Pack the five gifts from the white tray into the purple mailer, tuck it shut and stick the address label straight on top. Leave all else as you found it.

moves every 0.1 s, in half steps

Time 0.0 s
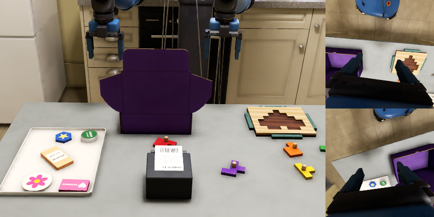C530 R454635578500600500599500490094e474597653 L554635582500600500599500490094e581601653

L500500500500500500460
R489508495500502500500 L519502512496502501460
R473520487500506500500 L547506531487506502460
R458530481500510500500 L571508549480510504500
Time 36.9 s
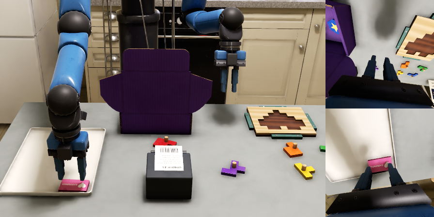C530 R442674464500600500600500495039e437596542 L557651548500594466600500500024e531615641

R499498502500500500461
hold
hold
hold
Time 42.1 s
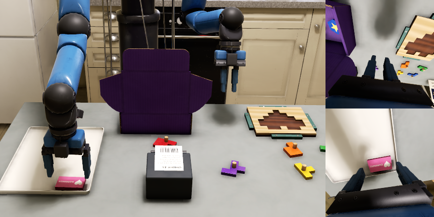C530 R440674467500600500600500495089e435598545 L557651548500594466600500500024e531615641

hold
R500518500500500500496
R500536500
R500538500
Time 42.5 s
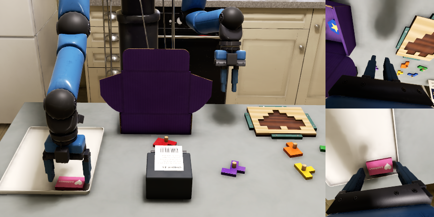C530 R440679467500600500600500495085e436597543 L557651548500594466600500500024e531615641

R500530500
R500518500
hold
hold
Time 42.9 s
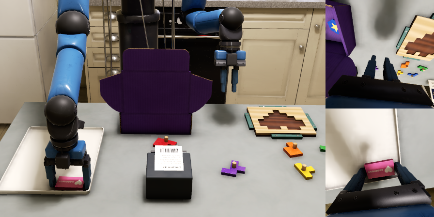C530 R440682467500600500600500495085e436595541 L557651548500594466600500500024e531615641

hold
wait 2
R500500500500500500485
hold
R500498500
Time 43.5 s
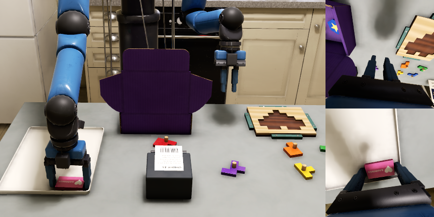C530 R440682467500600500600500495085e436595541 L557651548500594466600500500024e531615641

hold
hold
hold
R499496502
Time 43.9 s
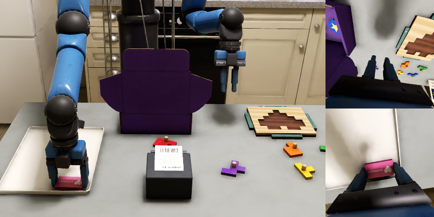C530 R440682467500600500600500495073e436595541 L557651548500594466600500500024e531615641

R497474510500498500496
R495452524
R489454555
R482468585
